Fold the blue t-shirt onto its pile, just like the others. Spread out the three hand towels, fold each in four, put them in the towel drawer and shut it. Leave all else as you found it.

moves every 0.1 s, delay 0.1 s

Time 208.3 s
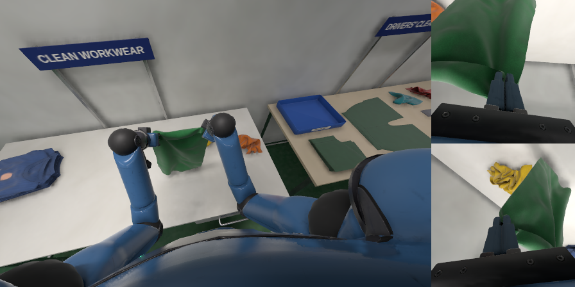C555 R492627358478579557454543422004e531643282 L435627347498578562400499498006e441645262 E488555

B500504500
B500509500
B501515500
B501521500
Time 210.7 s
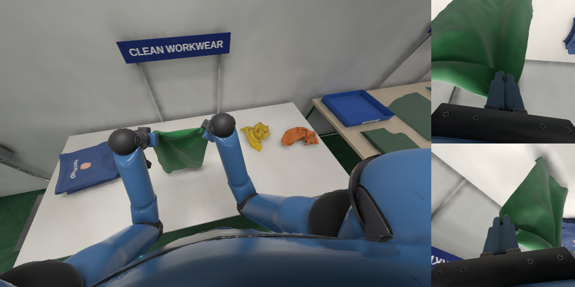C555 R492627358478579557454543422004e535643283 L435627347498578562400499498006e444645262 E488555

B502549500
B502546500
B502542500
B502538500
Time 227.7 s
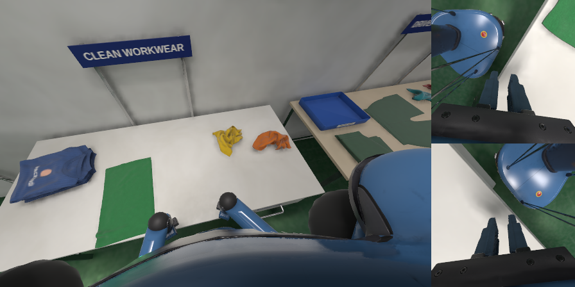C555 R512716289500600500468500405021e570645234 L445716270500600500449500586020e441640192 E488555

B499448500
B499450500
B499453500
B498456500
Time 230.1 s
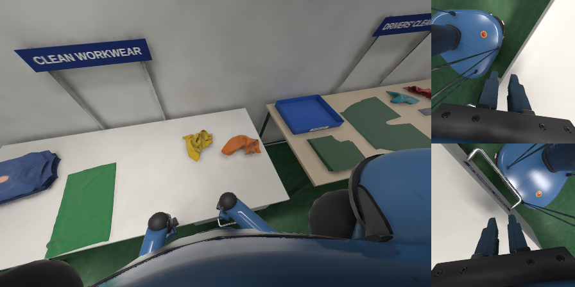C555 R512716289500600500468501405021e570645234 L445716270500600500449500586020e441640192 E488555

R493495513501511502500 L496492508503491499500
R491493518501511502506 L494489510503492498506
R488491523502510502500 L492486514503492498500
R485489527502510503500 L490484516503491499500
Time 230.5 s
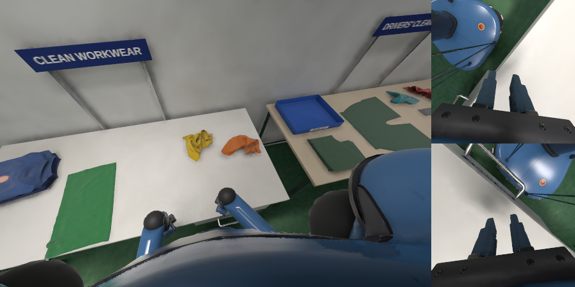C555 R509714296497600503452501412027e566646236 L443712274502600505437497578026e445640192 E488555

R482487531501510503500 L488481519503491499500
R481486535501510502504 L487479521503491498504
R480484538502510502500 L486477523503491498500
R480483540502510502500 L485476524503492499500
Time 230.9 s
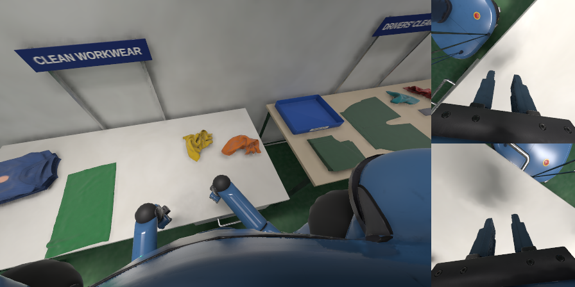C555 R501708310494600506439501420031e557649244 L438703283504599510427496568030e449643197 E488555

R479483541501510502500 L485475525503492499500
R478483541501510502504 L485475525503491499504
R478483542502510502500 L485475524502492499500
R478482542502510502500 L484474524502492499500
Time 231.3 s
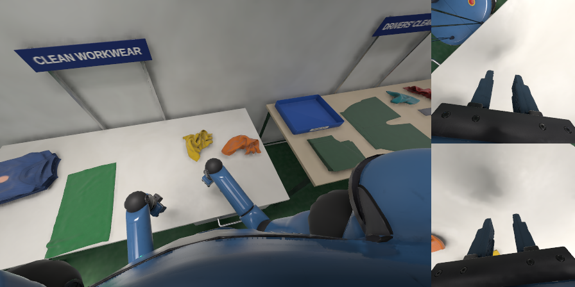C555 R493701326492599508429500429035e546650258 L432694292504599515419494559034e450646207 E488555

R478482541502510502500 L484474524503492499500
R478483541502510502504 L485475524503492498504
R479483541502510502500 L485475524503491498500
R479483540502510503500 L485475524503491499500
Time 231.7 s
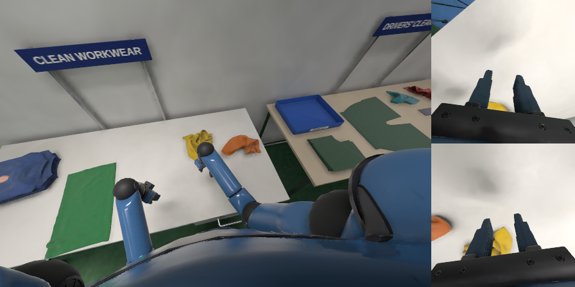C555 R482693347491599513418500443039e535647273 L424681304504598520412494547038e448649220 E488555

R480484538501510503500 L486477523503492499500
R481484536501510502504 L486478521503491499504
R483485532502510502500 L488480519504491499500
R485487528502510503500 L489482517505491499500
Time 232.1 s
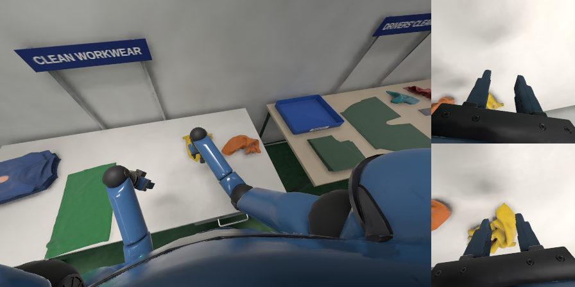C555 R474687362490598515411498455043e526640288 L419672313503597524407494536042e444650232 E488555

R488489523502510503500 L491485514504491499500
R490491519502510503504 L493488511503492498504
R493494514502510502500 L495491508502492498500
R496496510502510502500 L497494505502492498500
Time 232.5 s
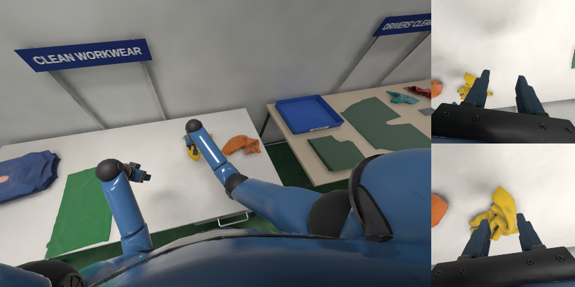C555 R468682374488597520404495471047e520634296 L414665320502595531402495521046e441650239 E488555

R498498504 L499497503501495499500
hold
hold
hold
L500500500
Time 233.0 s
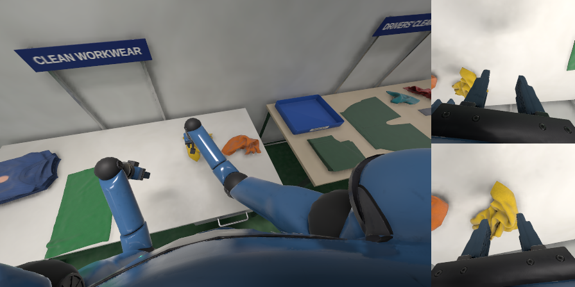C555 R468681375489597522403494478047e519633297 L414664321501595532401496515046e440649240 E488555

R500503500500501500500e500504500 L500503500e500504500
R500510500e500510500 L500510500e500510500
R500517500e500517500 L500517500e500517500
R500522500e500521499 L500522500e500520499
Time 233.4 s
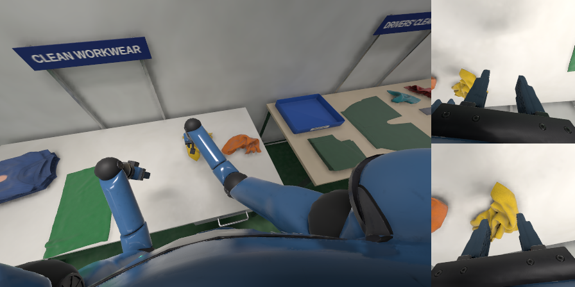C555 R468682375489597522403494478047e519632297 L414664321501595532401496515046e440648240 E488555

R500526500e501522499 L500526500e501521497
R500524500e501521499 L500524500e501521498
R500520499e500521500 L500520500e500521500
R500520500e500521500 L500520500e500521500
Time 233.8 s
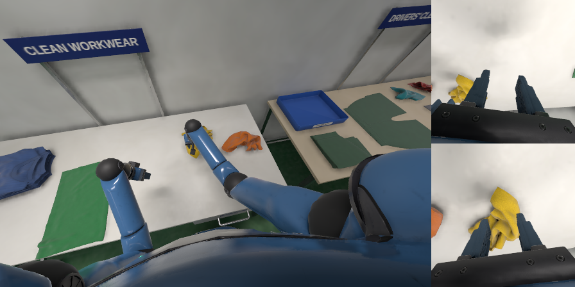C555 R468683375489597522403494478047e519632297 L414666321501595532401496515046e441648239 E488555

R500520500e500521500 L500520500e500521500
R500520500e500521500 L500520499e500521500
R500520500e500521500 L500520500e500521500
R500520500e501521499 L500520500e500521500
